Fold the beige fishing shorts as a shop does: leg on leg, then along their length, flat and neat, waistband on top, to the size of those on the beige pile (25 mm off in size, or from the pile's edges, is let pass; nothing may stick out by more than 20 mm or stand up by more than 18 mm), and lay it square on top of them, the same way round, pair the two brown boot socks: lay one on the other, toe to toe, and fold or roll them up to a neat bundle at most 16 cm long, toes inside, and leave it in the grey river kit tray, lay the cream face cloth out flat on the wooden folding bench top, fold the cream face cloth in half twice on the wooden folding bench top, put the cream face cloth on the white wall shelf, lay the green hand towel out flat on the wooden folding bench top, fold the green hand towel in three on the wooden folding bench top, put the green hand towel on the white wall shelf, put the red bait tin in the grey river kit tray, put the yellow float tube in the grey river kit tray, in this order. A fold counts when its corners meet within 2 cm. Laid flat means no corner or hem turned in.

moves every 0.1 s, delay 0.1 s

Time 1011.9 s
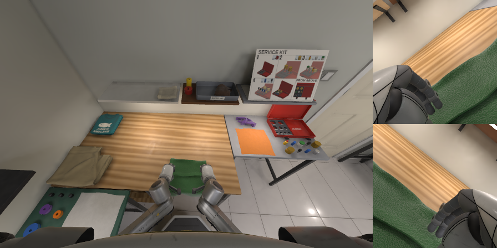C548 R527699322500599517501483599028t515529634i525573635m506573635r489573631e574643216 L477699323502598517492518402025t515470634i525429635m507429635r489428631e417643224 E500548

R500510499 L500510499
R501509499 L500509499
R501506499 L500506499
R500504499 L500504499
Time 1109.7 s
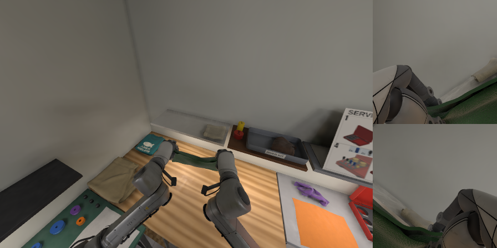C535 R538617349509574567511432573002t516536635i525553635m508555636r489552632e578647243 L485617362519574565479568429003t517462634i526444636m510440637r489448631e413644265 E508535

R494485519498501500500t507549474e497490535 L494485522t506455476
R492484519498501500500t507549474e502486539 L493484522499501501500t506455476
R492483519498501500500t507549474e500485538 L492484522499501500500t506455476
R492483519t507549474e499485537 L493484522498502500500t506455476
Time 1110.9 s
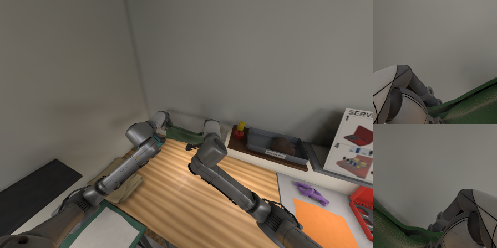C535 R527598375512578561515438577002t516536635i525553635m508555636r489552632e577626287 L475598392521579558474562426003t516462634i526444636m510440637r489448631e403623296 E508535

R490486519498501500500t507549474e497475526 L491486522t506455476
R490487519t507549474e496477523 L491488522499501501500t506455476
R492489519499501501500t507549474e492481519 L492489522499501501500t506455476
R492490519498501501500t507549474e493481518 L493489523499502501500t506455476
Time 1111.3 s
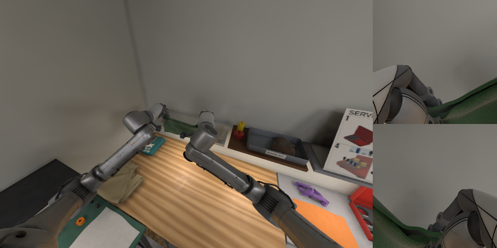C535 R522592384513580559516440578002t516536635i525553635m508555636r489552632e575616298 L470593402521580556472560425003t516462634i526444636m510440637r489448631e400615303 E508535

R493492519498501501500t507549474e498477518 L494492523t506455476
R494493520t507549474e498478516 L495493523499501500500t506455476
R496496521499501501500t507549474e495483513 L496495523498501500500t506455476
R496498521t507549474e495483513 L496497524499501501500t506455476
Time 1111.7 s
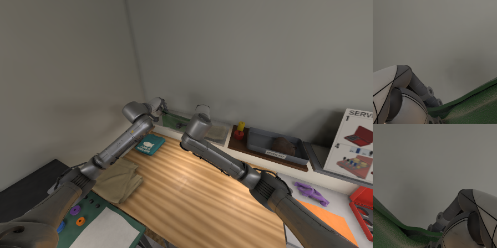C535 R519589392513581556518442579002t516536635i526553635m508555636r489552632e573608305 L468590413522582554470558424003t516462634i526444636m510440637r489448631e399608309 E508535

R495498522499501500500t507549474e498478514 L496498525499501501500t506455476
R495497523499501500500t507549474e496478513 L496497527t506455476
R496497524t507549474e491482511 L496497528t506455476
R496498525499500501500t507549474e488486509 L497498528500501501500t506455476
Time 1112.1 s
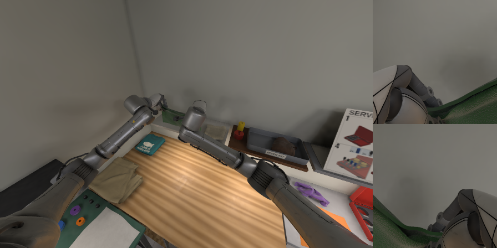C535 R516589403515583554520444580002t516536635i526553635m508555636r489552632e571600310 L465589424522583551468556424003t516462634i526444636m510440637r489448631e400602315 E508535

R497499525499501501500t507549474e486486509 L498497528499501501500t506455476
R497498525t507549474e486485509 L498497528t506455476
R498498525500500501500t507549474 L499498527t506455476
R501499525499500501500t507549474 L501497527500501501500t506455476
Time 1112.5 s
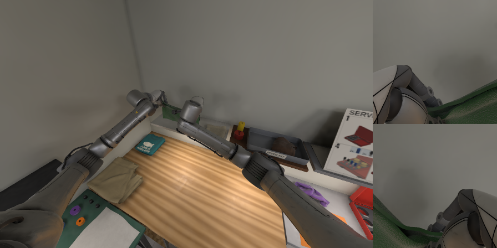C535 R514589414515584553522445581002t516536635i526553635m508555636r489552632e566593314 L464589437522584550467554423003t516462634i526444636m510440637r489448631e405594321 E508535

R503499524499501501500t507549474 L504498526t506455476
R505498523t507549474 L506498525499500501500t506455476
R507499521500501500500t507549474 L508498523t506455476
R509499520t507549474 L510498521500500501500t506455476
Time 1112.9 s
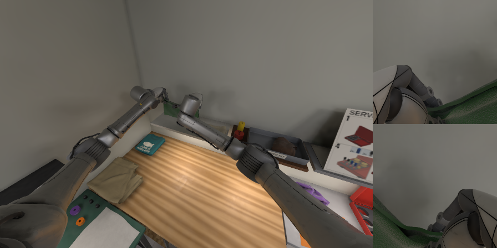C535 R515588425515585551523447581002t516536635i526553635m508555636r489552632e560587317 L465589449522585548466553423003t516462634i526444636m510440637r489449631e412587327 E508535

R511503520499500501500t507549474 L512502520499501501500t506455476
R513506520t507549474 L513506520t506455476
R514511520499500501500t507549474 L513510520499500501500t506455476
R513514520499500500500t507549474 L514514520499499501500t506455476
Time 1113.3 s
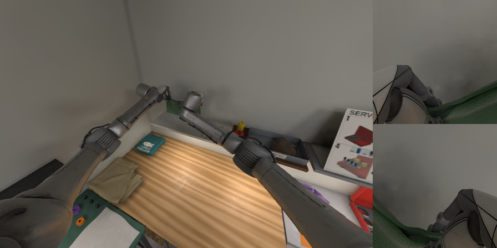C535 R518590434515586550524448582002t516536635i526553635m508555636r489552632e557582318 L469590459522586547464552422003t516462634i526444636m510441637r489449631e422579333 E508535

R511514516499499500500t507549474 L512513516499499501500t506455476
R509511511t507549474 L509510511t506455476
R507506505500500501500t507549474 L505505504t506455476
Rt507549474 Lt506455476
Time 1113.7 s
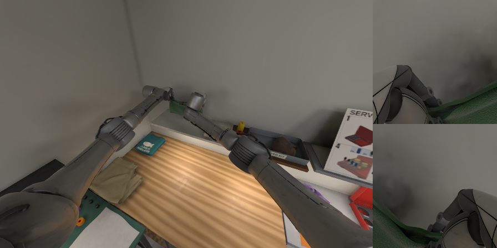C535 R522595442515586548524450583002t516536635i526553635m508555636r489552632e552579319 L473596467522586545465550421003t516462634i526444636m510440637r489449631e436571337 E508535

Rt507549474 L501498494500500501500t506455476
R501499497t507549474 Lt506455476
Rt507549474 Lt506455476
Rt507549474 Lt506455476
